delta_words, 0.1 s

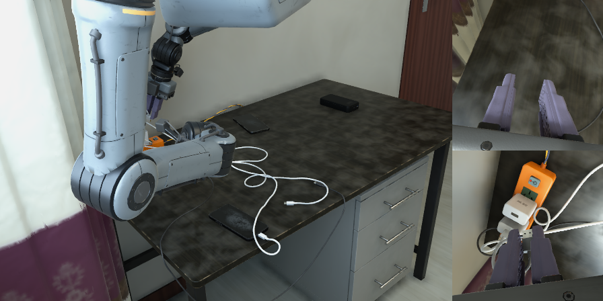R -268 490 1265, -37 93 4, 87 36 -34, 14. L -179 536 939, -47 72 51, 73 0 68, 30. Base. Camera 1380, -3 45 89, 100 7 0

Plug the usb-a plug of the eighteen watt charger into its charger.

R left 2 up 8 away 16 tipnear 13 cw 11 close 14 L right 0
